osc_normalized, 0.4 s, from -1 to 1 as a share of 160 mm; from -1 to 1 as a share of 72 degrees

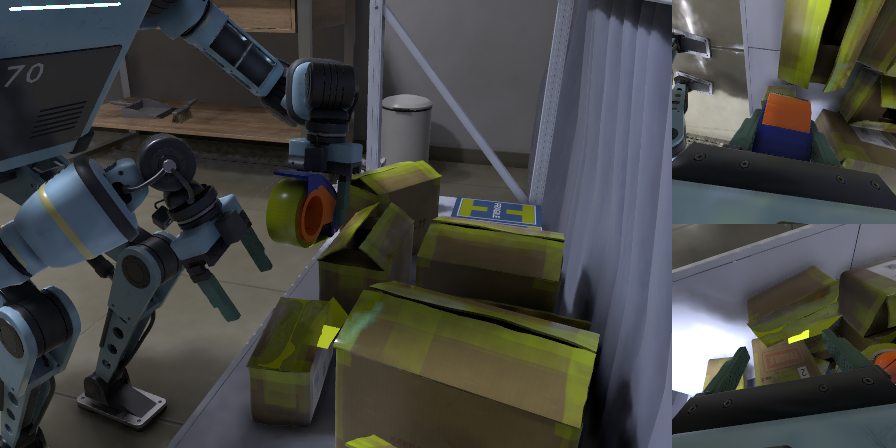R 470 13 498, 38 24 -90, -19 97 17, 102. L 481 204 542, 2 -18 -98, 100 8 1, 58. Base. Camera 917 -535 899, -44 80 -40, 88 48 0

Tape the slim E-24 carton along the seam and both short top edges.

[0.144, 0.024, -0.017, 0.022, 0.169, -0.468, -1.00, -0.317, 0.302, 0.073, 0.005, 0.001, -0.041, 0.13, 0.000, 0.000, 0.000]
